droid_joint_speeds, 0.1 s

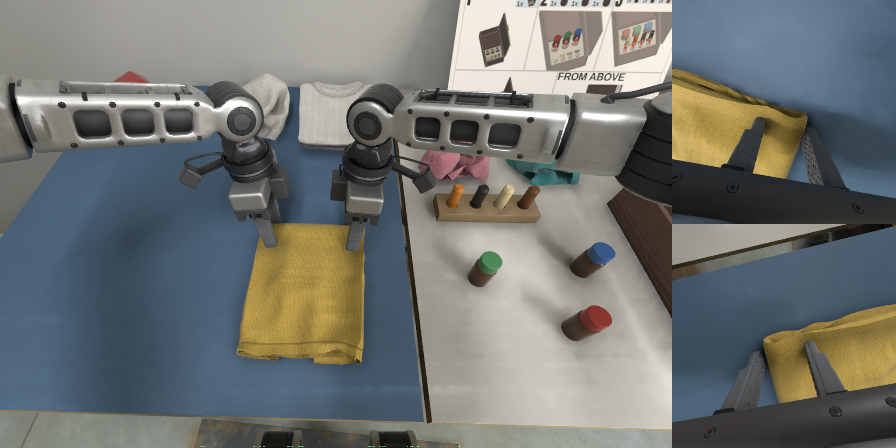R joints 73 19 -95 84 87 -77 -24, 417 -27 84, -17 11 -98, -98 1 17, 44. L joints 80 31 -103 89 93 -72 -33, 422 107 83, -18 -10 -98, 98 -2 -18, 41. Torso joints 440. Base. Head 0 55. Camera 112 0 542, 57 0 -82, 0 -100 0

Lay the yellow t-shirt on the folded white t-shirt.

[-0.05, 0.00, -0.02, -0.05, -0.03, 0.05, -0.04, 0.62, 0.07, -0.05, -0.18, -0.06, 0.08, 0.14, -0.03, 0.62, 0.004, 0.000, 0.000, 0.00, 0.00, 0.00]
